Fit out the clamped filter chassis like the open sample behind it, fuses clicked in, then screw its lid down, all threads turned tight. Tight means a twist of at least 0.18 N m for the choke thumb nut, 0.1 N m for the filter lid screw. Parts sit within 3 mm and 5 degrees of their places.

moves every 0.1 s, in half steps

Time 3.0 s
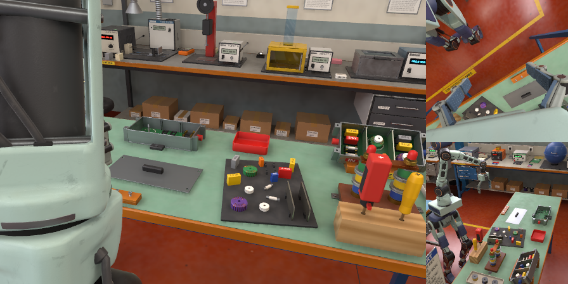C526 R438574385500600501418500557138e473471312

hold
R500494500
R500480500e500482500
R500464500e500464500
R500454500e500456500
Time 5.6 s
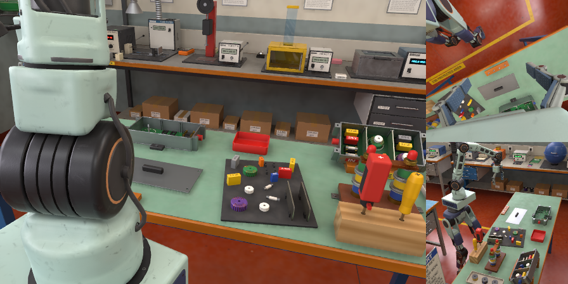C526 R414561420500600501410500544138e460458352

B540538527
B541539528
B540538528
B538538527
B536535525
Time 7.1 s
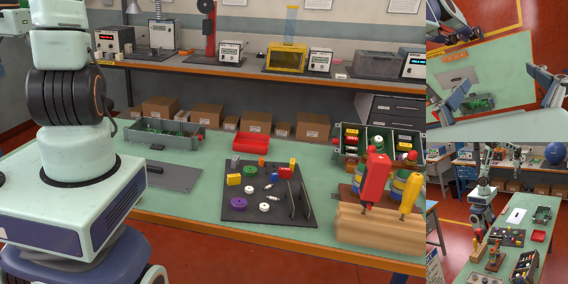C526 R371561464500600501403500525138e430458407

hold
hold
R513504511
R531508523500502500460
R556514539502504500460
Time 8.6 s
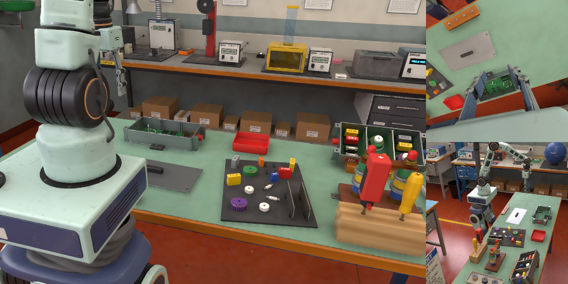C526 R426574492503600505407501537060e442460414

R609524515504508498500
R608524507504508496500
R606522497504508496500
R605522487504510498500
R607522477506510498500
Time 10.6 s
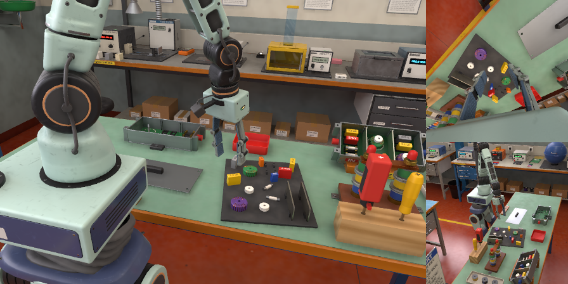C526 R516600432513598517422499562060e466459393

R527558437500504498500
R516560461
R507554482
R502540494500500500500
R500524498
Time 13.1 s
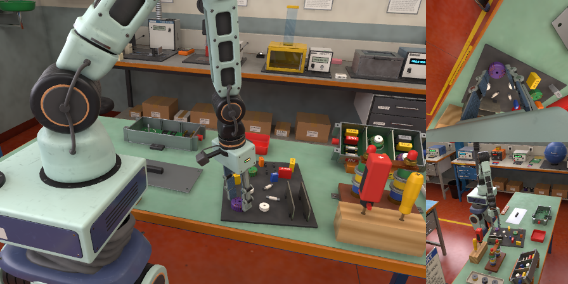C526 R522626422517598513438500579046e491473400

hold
hold
hold
R500484500
R500464500
R498434502
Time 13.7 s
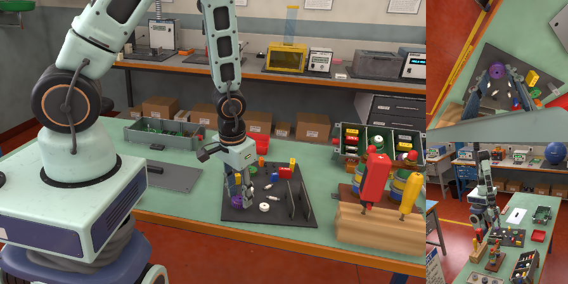C526 R523624422517598513438500579045e487471399

R496414510500498500500
R487412529498492500500
R478424551498486500500
R468450574498480502500
R460472586498476502500
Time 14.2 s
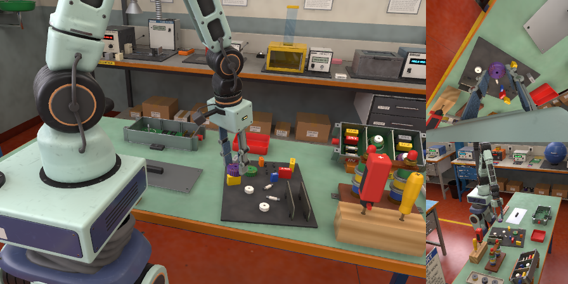C526 R519603430516598513433501574045e466460400

R455486594498474502500
R451492599498472502500
R449494597498472502500
R449492597500472502500
R447492595502472502500
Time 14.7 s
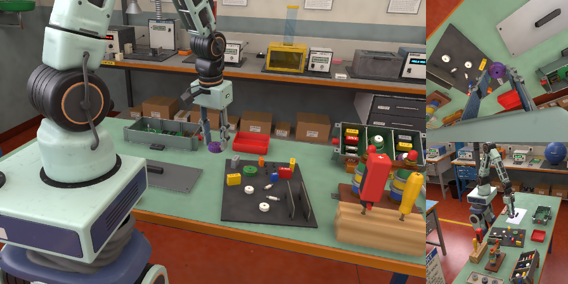C526 R505600459510599514415501553045e462461409

R444494593502472502500
R442494593500472502500
R440492593500472502500
R438492593502470502500
R438492589502470502500
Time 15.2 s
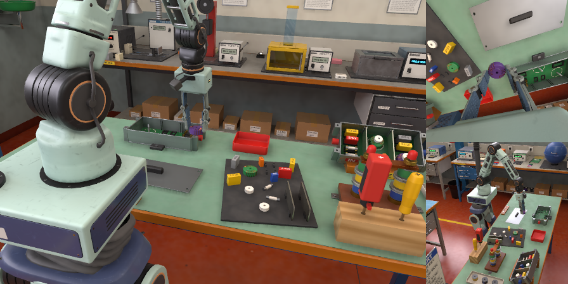C526 R491598482505599515405500531045e460465419

R436492589502472500500
R434494589502472500500
R432494587502472502500
R432492585502472502500
R432492585504472502500
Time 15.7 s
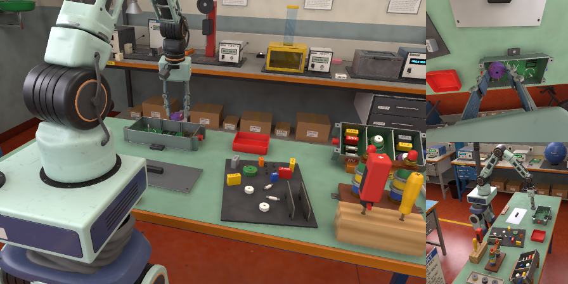C526 R471596508500599516400499502045e458471431

R428492584504472502500
R428492582504472500500
R428494580504472500500
R428502576504474502500
R433514569504476502500
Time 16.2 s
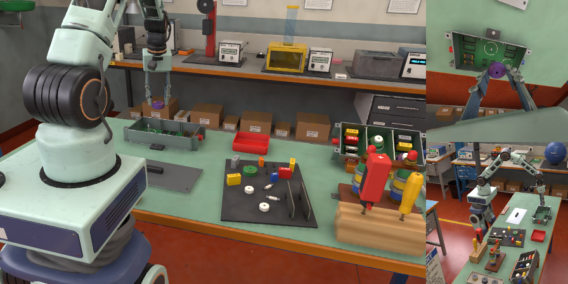C526 R451595530495598518403499476045e454480444

R445536557504480500500
R454556544504484500500
R471560527
R487552513502496502500
R496536502
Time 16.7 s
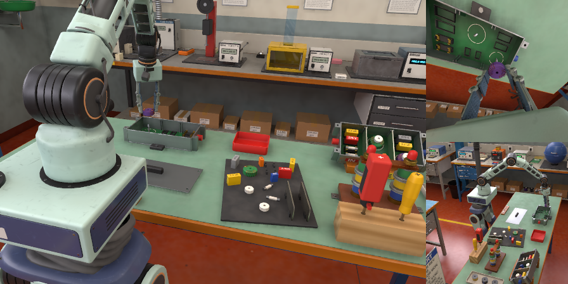C526 R441608541492598518407499464045e452491455

R500522500
R502510498
hold
R500500500
hold
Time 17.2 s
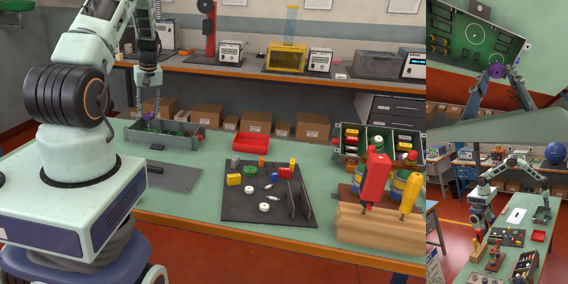C526 R441611541492598519407499464045e452493456

hold
R500510502502500498500
R498522504
R496534504
R496536504502500498500
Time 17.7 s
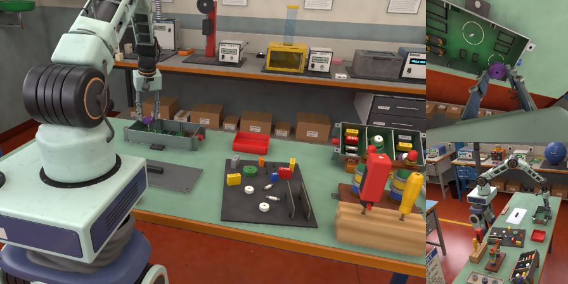C526 R440616542493598519407500464045e451495458

R498530502
R500520500502500500500
R500512500
hold
hold
hold
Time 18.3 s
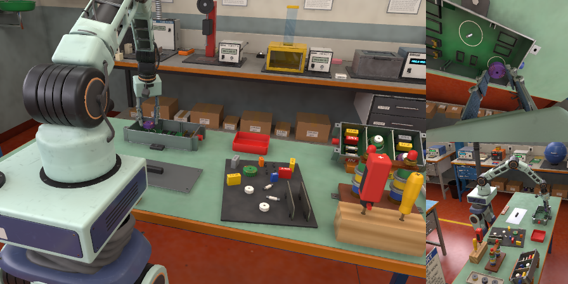C526 R440621542493598521407501464045e451498459

R500502502
R500508502
R500520502
R500528502
R500524502
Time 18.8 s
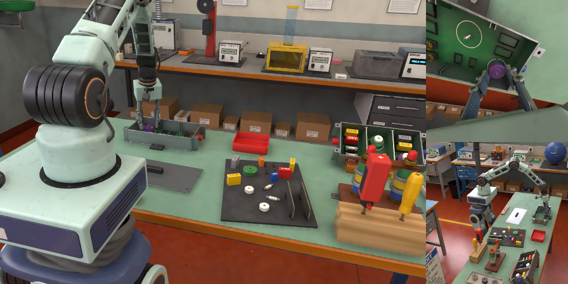C526 R440625542493598521407501464045e451500461

R500516502
R500508502
hold
hold
R500508502500500500510
R500508502500500500506
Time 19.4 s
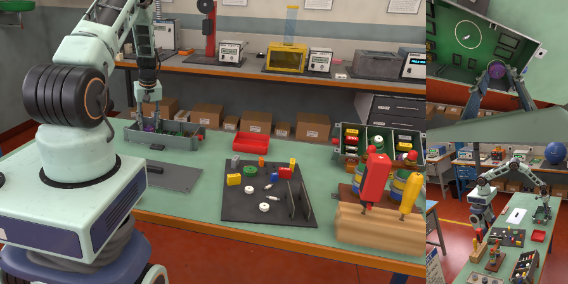C526 R440626542493598521407501464047e451501461

hold
hold
hold
hold
hold
R500484498
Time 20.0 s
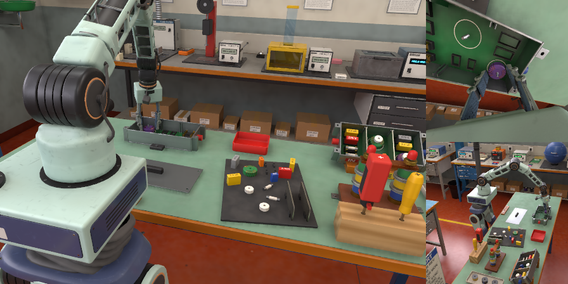C526 R440627542493598521407501464051e451502462

R500464498
R504434498500502500500
R512416491498506500500
R529414479496514502500
R546434464494524504509
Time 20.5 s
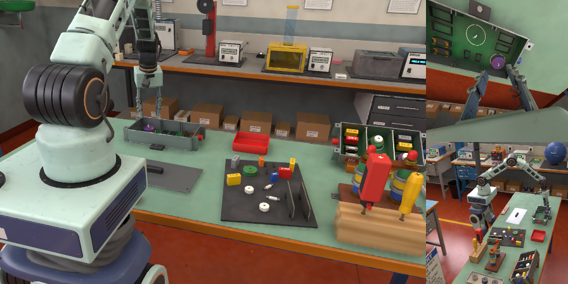C526 R443610540493598520405500469052e452491454

R564456451492534504500
R577476440492542504500
R583488436492546506500
R585494434492546506500
R587496434490546504500
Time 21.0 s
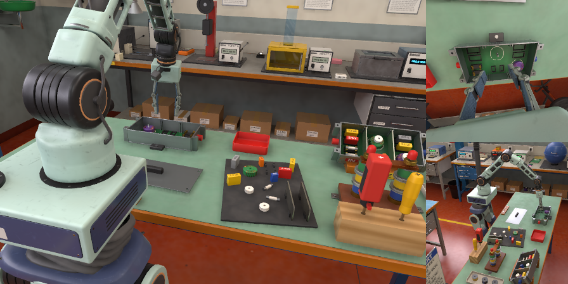C526 R463603523495598517400494507061e458480443

R585496434490546504500
R583496434492546502500
R585496432492546502500
R585494434492546502500
R587496436492546502500
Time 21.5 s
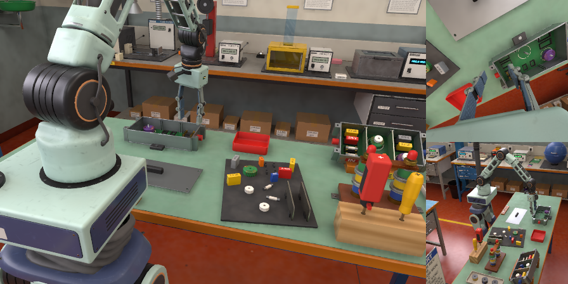C526 R487602505497599511413492549061e463475435

R585496434492546502500
R585494434492546502500
R585494434492546500500
R587496434494548498500
R583496434494546498500
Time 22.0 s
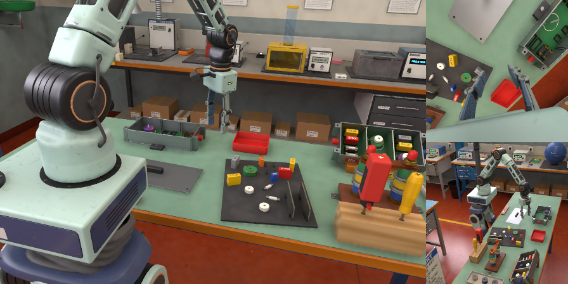C526 R508600489499600506439494579061e468474430

R585496434494546500500
R583506438494544500500
R575518440494540498500
R562538451496534496500
R546556464496526498500
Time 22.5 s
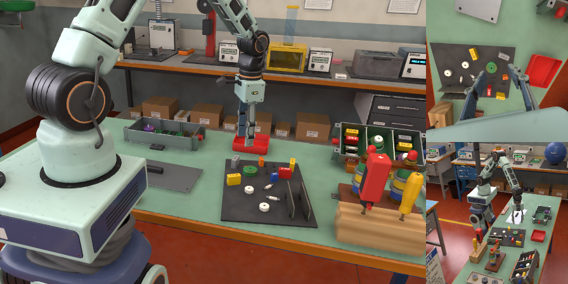C526 R531604470501600502479499598061e476477430

R529560477498516498500
R515554489498508498500
R504538496
R502522500
R500510500
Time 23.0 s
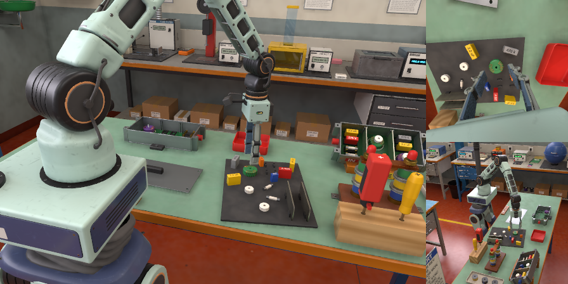C526 R535616467502600500487501599061e481484434

hold
hold
hold
R500510498502500502500
R502524496
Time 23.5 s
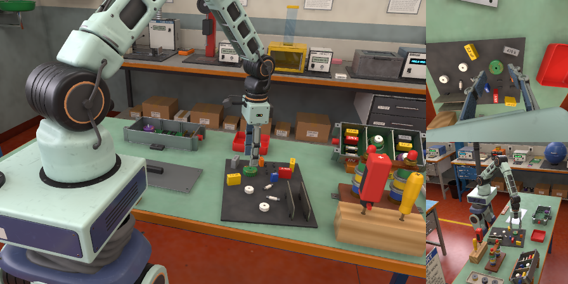C526 R535618467501600500487500599061e482484434

R502536496
R500542500
R500534500500502500500
R500522498
R500510500
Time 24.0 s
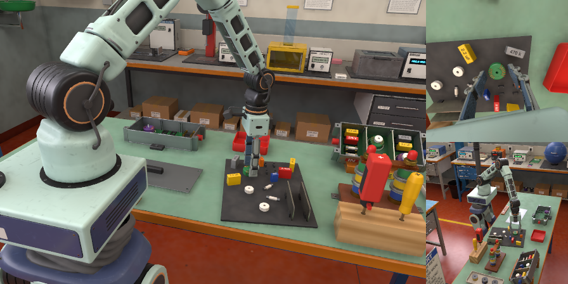C526 R535626466501600500488500599061e486489436

hold
R500500500
R500500500500500500473
hold
hold
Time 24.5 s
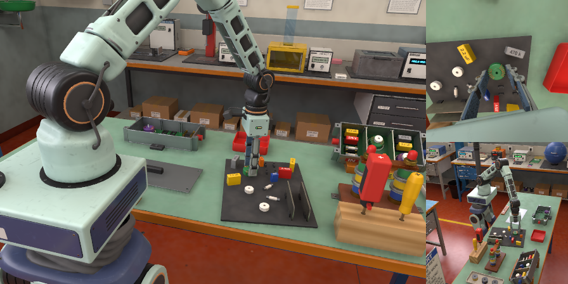C526 R535626466501600501488500599046e486490437

hold
hold
hold
hold
hold
R500486500
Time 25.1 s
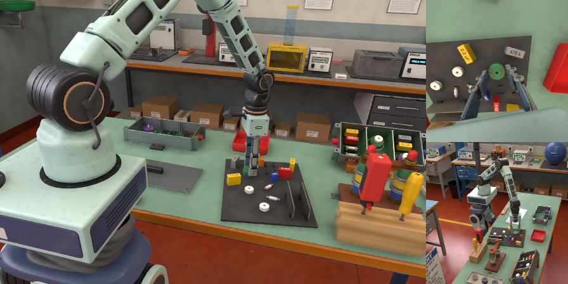C526 R535626466501600500488500599046e486490437

R496468502500498500500
R487442511500494500500
R471430519500488500500
R452436534500478500500
R436454545500472500500
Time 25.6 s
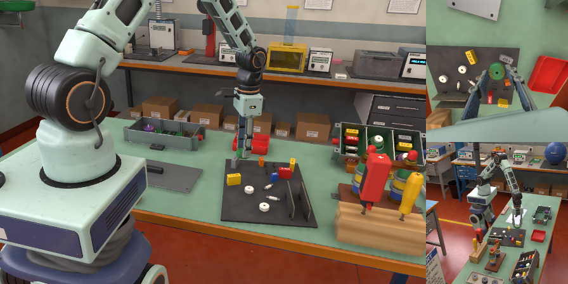C526 R529613471501600501478499598046e478481433

R425470556500468500500
R419482558498464500500
R417484560498462500500
R417484562500464502500
R419484560502466502500e474494507
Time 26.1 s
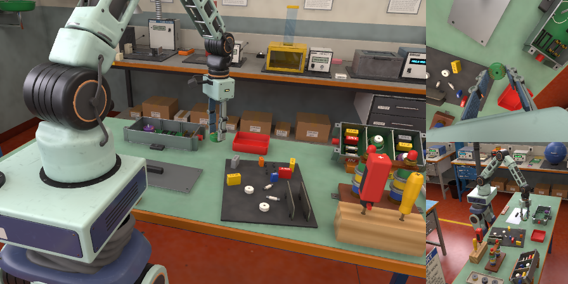C526 R505606488501600501445500584046e466477436

R417484560500464500500e474496507
R417484560500464500500e471500511
R417484560502464500500
R419484560500464500500
R419484560500464500500
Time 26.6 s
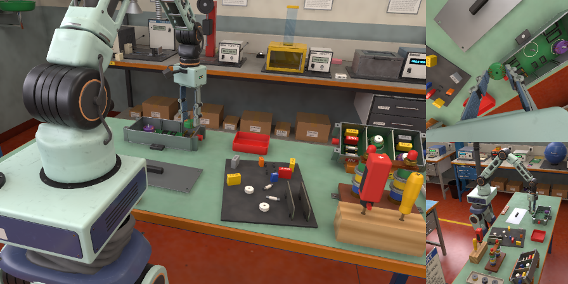C526 R483602505502600501420501560046e458477440

R419486560500464502500
R417488560502464502500
R423502556500466500500
R430520549500470500500
R442542541500476500500
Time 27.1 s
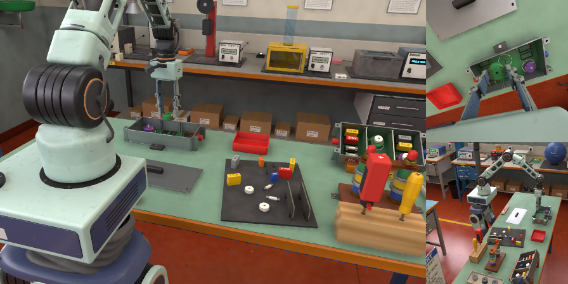C526 R464602519501600500406501535046e451482447

R458556532502480500500
R475558519502488500500
R488548509
R496534502
R500520500
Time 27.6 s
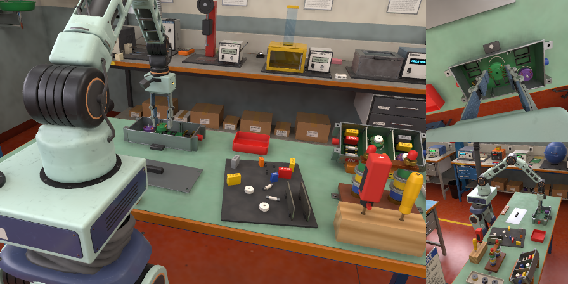C526 R457616524501600501403501526046e450491455

R500510498
hold
R500498500500498500500
hold
hold
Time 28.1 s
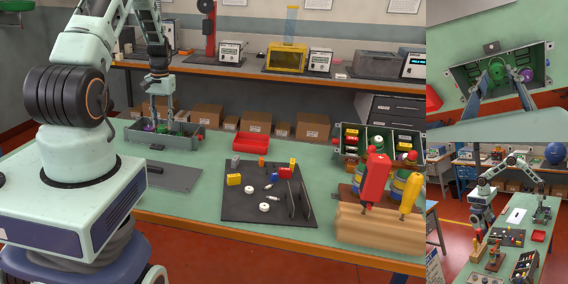C526 R457617524501600501403501525046e450491455

R500506498
R500514498498500502500
R500520498
R500520500
R500512498
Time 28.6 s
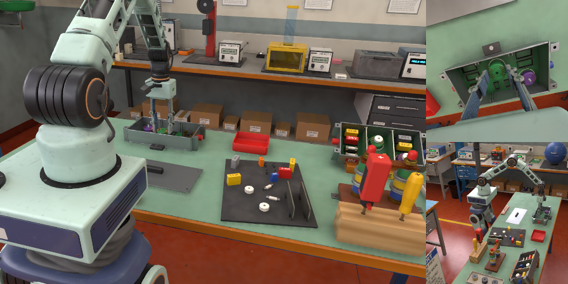C526 R457621523500600500403500525046e451494457

R500502500
hold
hold
R500504500
R500508500
R500518500
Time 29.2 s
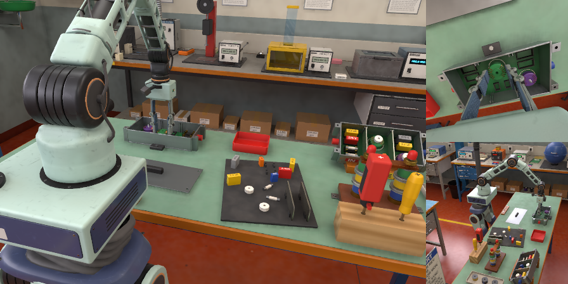C526 R457622523500600500403500525046e451494457

R500528500
R500526500
R500516500
R500506500
hold
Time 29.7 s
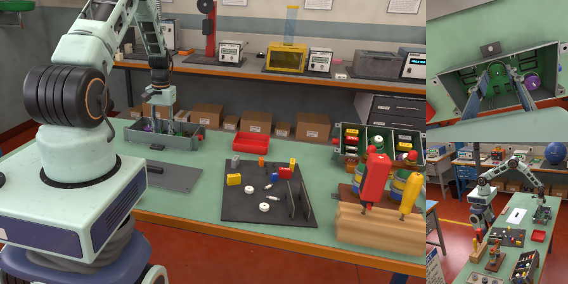C526 R457627523500600500403500525046e451497459

hold
R500504500500500500510
R500504500500500500505
hold
hold
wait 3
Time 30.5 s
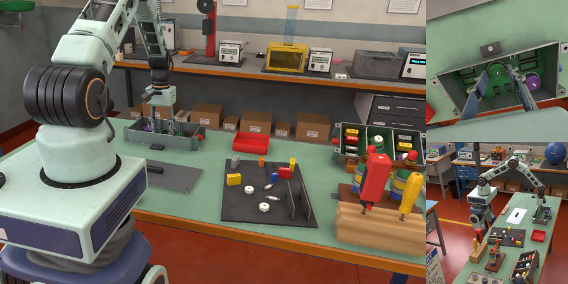C526 R457627524500600500403500525051e451498459

hold
hold
hold
R500484500
R502464496
R511442485500494500500
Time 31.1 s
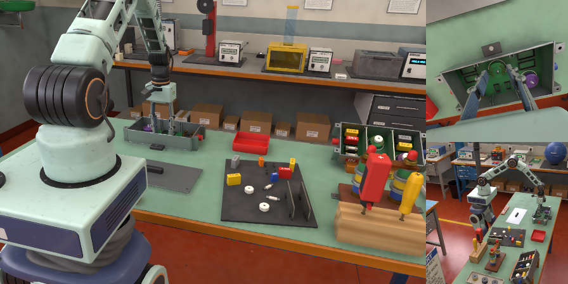C526 R457622523500600500403500524051e451495458

R525430473500488500500
R542438456500480500500
R553456441500476500489
R565472431500470502500
R570482424498468502500
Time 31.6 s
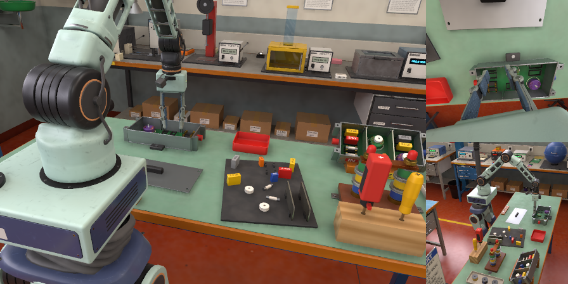C526 R471609508500600501400500503040e458482445

R572488422498466500500
R570488422500466500500
R570488420500466500500
R570488422500468500500
R570488424498468500500
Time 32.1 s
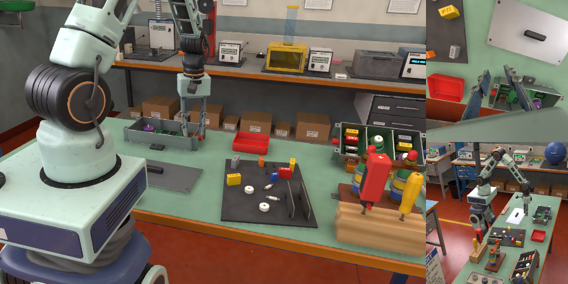C526 R490606487500600502404500472040e469474430

R572488422498466500500
R570488422500466500500
R570488422500468500500
R570488424500468500500
R572488422500466500500
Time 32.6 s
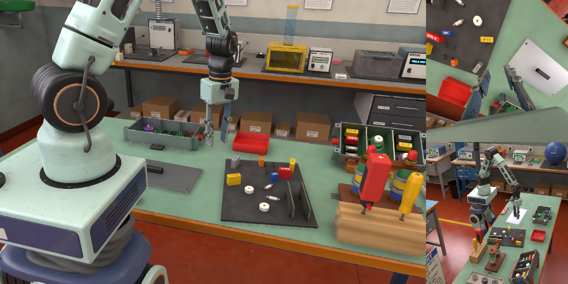C526 R509603466500600502417501444040e477470415

R570488420500466500500
R570490422500466500500
R569502429500468500500
R565518433500470500500
R551540443500476500500
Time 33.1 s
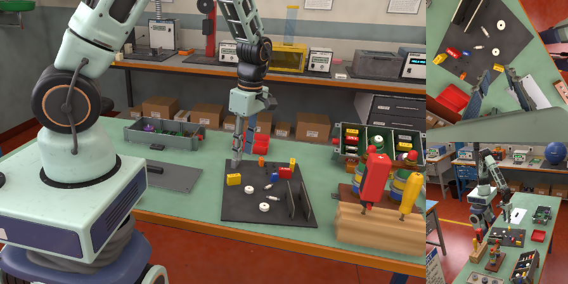C526 R526603447499600502436500424040e485470402

R538556458500482500500
R521560477498488498500
R511554487
R504536496
R500520500
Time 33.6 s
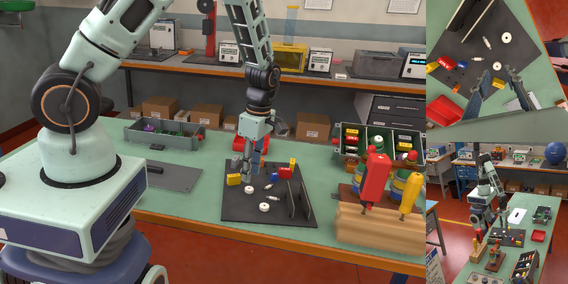C526 R532617441499600501443500418040e495477403

R500508500
R500502500500500500500
hold
R500500500
R500502500
R500512498
R500524498500500498500
